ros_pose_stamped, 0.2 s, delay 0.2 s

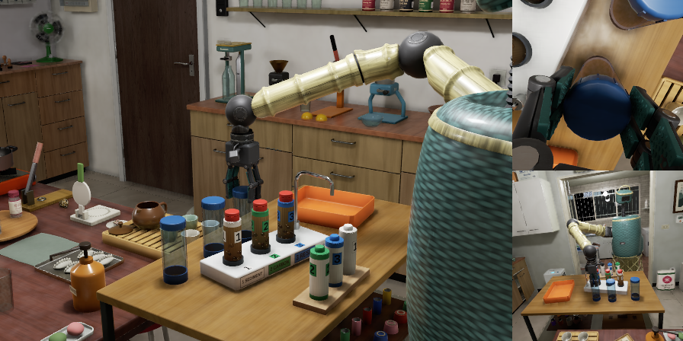R 868 -80 1038, -1 0 -100, 95 30 -1, 60. Base. Camera -454 936 1616, 74 -60 -29, -63 -78 -1
pose: {position: {x: 0.8676, y: -0.0803, z: 1.0380}, orientation: {x: -0.590, y: -0.807, z: 0.002, w: 0.004}}
gripper: {position: 0.0600}
base: {forward: 0.0000, left: 0.0000, turn_left: 0.000}

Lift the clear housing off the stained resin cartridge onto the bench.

pose: {position: {x: 0.8676, y: -0.0805, z: 1.0377}, orientation: {x: -0.590, y: -0.807, z: 0.002, w: 0.003}}
gripper: {position: 0.0781}
